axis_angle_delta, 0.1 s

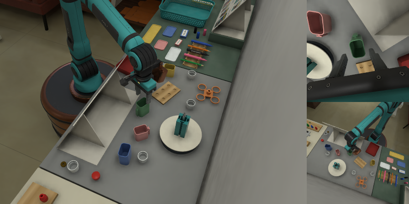R 627 -139 112, 0 0 -100, -98 21 0, 57. Base. Camera 1049 -690 932, -35 52 -78, 81 58 3

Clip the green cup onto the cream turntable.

position: 0.0 0.0 -0.8
base: 0.0 0.0 0.0
